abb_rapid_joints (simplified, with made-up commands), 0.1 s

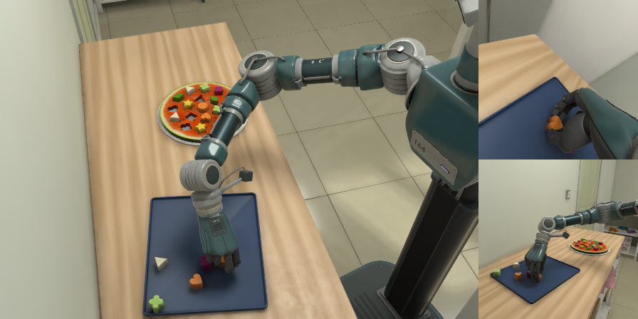R joints 66 46 -79 86 104 -58 -56, 543 -105 35, -1 0 -100, 9 100 0, 23, tips 15 27 124, 23 66 125, 6 64 125, -10 40 63, -22 40 56. Torso joints 742. Base. Camera 803 465 1067, -31 -60 -74, -89 46 0
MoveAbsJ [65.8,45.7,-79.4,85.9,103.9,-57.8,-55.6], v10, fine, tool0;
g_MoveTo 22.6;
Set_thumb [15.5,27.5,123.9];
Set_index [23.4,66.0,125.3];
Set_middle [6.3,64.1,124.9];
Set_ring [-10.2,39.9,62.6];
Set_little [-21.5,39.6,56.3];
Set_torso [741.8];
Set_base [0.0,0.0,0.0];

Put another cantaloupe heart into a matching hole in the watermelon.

g_MoveTo 7.6;
Set_thumb [15.5,36.9,121.9];
Set_index [22.8,60.6,124.3];
Set_middle [6.2,58.5,123.1];
Set_ring [-10.2,39.9,59.8];
Set_little [-20.5,40.6,54.7];
